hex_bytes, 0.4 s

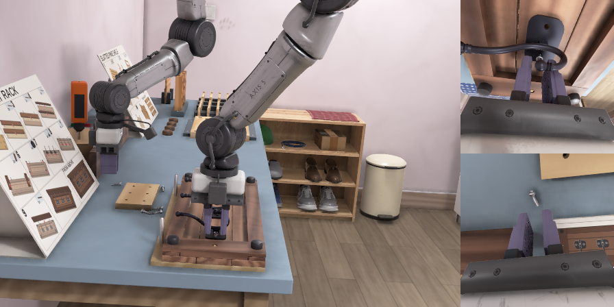R -270 415 1384, 0 100 0, 8 0 -100, 17. L -2 411 1033, 0 100 0, 100 0 -1, 18. Base. Camera 462, 2 25 97, 100 -6 0

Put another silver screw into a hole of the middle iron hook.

7F980795A80080080ED2E8007FA49D800800800CFE800800800
